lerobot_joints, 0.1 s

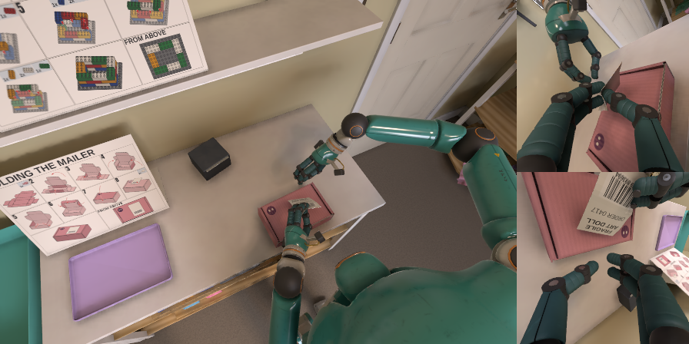R joints 77 55 -64 96 107 -60 -43, 480 -51 137, -3 60 -80, -4 80 60, 12, tips 0 -15 145, 12 14 147, -12 14 147. L joints 2 7 -26 139 16 -56 28, 383 0 144, 73 -63 -28, -58 -33 -75, 0, tips 0 7 144, 12 -5 146, -12 -5 146. Torso joints 474. Base. Camera 169 238 891, 45 -19 -87, -41 -91 -1
{"right_j1.pos": 76.7, "right_j2.pos": 55.2, "right_j3.pos": -63.9, "right_j4.pos": 96.5, "right_j5.pos": 106.6, "right_j6.pos": -60.0, "right_j7.pos": -43.5, "right_grip.pos": 9, "right_thumb_x.pos": 0.0, "right_thumb_y.pos": -14.9, "right_thumb_z.pos": 145.5, "right_index_x.pos": 11.5, "right_index_y.pos": 13.7, "right_index_z.pos": 146.8, "right_middle_x.pos": -11.5, "right_middle_y.pos": 13.9, "right_middle_z.pos": 146.6, "left_j1.pos": 2.2, "left_j2.pos": 7.2, "left_j3.pos": -26.2, "left_j4.pos": 139.4, "left_j5.pos": 16.2, "left_j6.pos": -55.9, "left_j7.pos": 28.4, "left_grip.pos": 0, "left_thumb_x.pos": 0.0, "left_thumb_y.pos": 7.4, "left_thumb_z.pos": 144.5, "left_index_x.pos": 11.5, "left_index_y.pos": -4.9, "left_index_z.pos": 146.0, "left_middle_x.pos": -11.5, "left_middle_y.pos": -4.6, "left_middle_z.pos": 146.1, "t1.pos": 473.6, "forward.pos": 0.0, "left.pos": 0.0, "turn_left.pos": 0.0}

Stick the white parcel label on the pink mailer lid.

{"right_j1.pos": 76.7, "right_j2.pos": 55.2, "right_j3.pos": -64.0, "right_j4.pos": 96.5, "right_j5.pos": 106.6, "right_j6.pos": -60.0, "right_j7.pos": -43.5, "right_grip.pos": 9, "right_thumb_x.pos": 0.0, "right_thumb_y.pos": -15.2, "right_thumb_z.pos": 145.6, "right_index_x.pos": 11.5, "right_index_y.pos": 14.5, "right_index_z.pos": 147.1, "right_middle_x.pos": -11.5, "right_middle_y.pos": 13.9, "right_middle_z.pos": 146.7, "left_j1.pos": -3.0, "left_j2.pos": 3.0, "left_j3.pos": -27.0, "left_j4.pos": 138.3, "left_j5.pos": 13.7, "left_j6.pos": -48.9, "left_j7.pos": 30.2, "left_grip.pos": 0, "left_thumb_x.pos": 0.0, "left_thumb_y.pos": 5.9, "left_thumb_z.pos": 144.2, "left_index_x.pos": 11.5, "left_index_y.pos": -3.0, "left_index_z.pos": 145.8, "left_middle_x.pos": -11.5, "left_middle_y.pos": -3.4, "left_middle_z.pos": 145.7, "t1.pos": 473.6, "forward.pos": 0.0, "left.pos": 0.2, "turn_left.pos": 0.0}
